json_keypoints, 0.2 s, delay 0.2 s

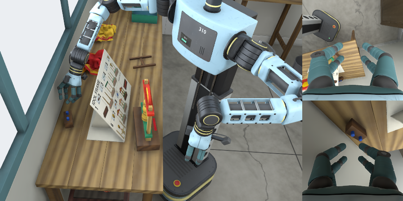R 579 -320 134, 50 16 -85, -30 95 0, 28, tips 19 -22 131, 19 22 131, -19 22 131, -19 -22 131. L 403 329 309, -1 -2 -100, 84 54 -2, 43, tips 19 30 131, 19 -30 131, -19 -30 131, -19 30 131. Base. Camera 897 617 1098, -48 -52 -71, -78 62 7
{"right": {"points": [518.5, -338.8, 236.1, 586.0, -342.5, 134.1, 571.7, -296.6, 134.3], "thumb": [18.7, -22.3, 131.1], "index": [18.6, 22.0, 130.9], "middle": [-18.6, 22.1, 131.0], "ring": [-18.6, -22.2, 131.0]}, "left": {"points": [404.0, 331.7, 428.9, 429.3, 346.4, 308.2, 376.0, 312.0, 309.6], "thumb": [18.6, 29.7, 131.2], "index": [18.6, -30.0, 130.8], "middle": [-18.6, -30.1, 130.9], "ring": [-18.6, 29.9, 130.8]}, "base": [0.0, 0.0, 0.000]}

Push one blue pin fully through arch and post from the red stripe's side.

{"right": {"points": [523.4, -338.4, 208.1, 595.9, -340.0, 109.5, 580.9, -294.0, 109.6], "thumb": [18.7, -22.7, 130.9], "index": [18.6, 22.1, 130.9], "middle": [-18.6, 23.1, 130.9], "ring": [-18.6, -22.3, 130.9]}, "left": {"points": [404.1, 331.9, 428.5, 429.3, 346.6, 307.9, 375.8, 312.0, 309.3], "index": [18.6, -30.3, 130.8], "middle": [-18.6, -31.0, 130.9], "ring": [-18.6, 30.0, 130.8]}, "base": [0.1, -0.1, 0.000]}
